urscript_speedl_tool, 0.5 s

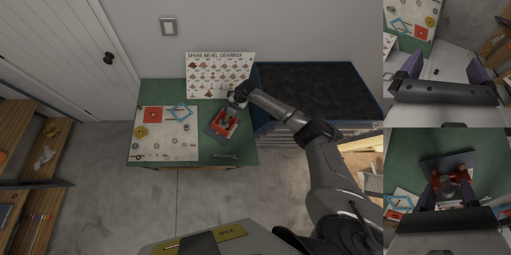R 255 674 400, 0 100 0, 81 0 -59, 54. L -455 195 178, 0 100 0, -98 0 -21, 94. Base. Head -12 68. Camera 1627, 0 93 37, 100 0 0

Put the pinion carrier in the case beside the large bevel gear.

speedl(in_tool([0.000, -0.001, 0.005, 0.00, 0.00, 0.00]), a=5) # right
rq_move(132) # right
speedl(in_tool([0.000, 0.000, 0.000, 0.00, 0.00, 0.00]), a=5) # left
rq_move(0) # left
set_base([0.000, 0.000, 0.000])
set_head([0.00, 0.00])
